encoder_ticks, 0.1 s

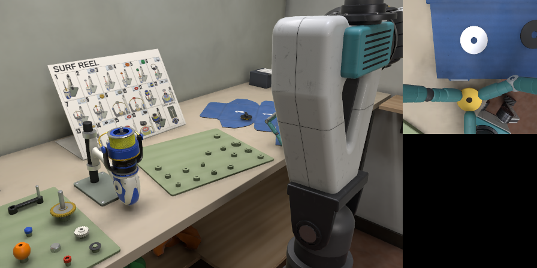R joints 80 97 -96 129 -102 74 34, 290 -377 -14, 0 0 -100, -100 1 0, 24, tips 0 -17 166, 17 9 167, -17 10 167. Torso joints 299. Camera -204 550 486, 63 -67 -39, -73 -69 1
2959,3156,957,3520,887,2884,2437,24,0,-17,166,17,9,167,-17,10,167,299

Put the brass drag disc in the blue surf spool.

2981,3147,997,3545,921,2938,2497,9,0,-12,164,9,6,164,-10,5,164,299
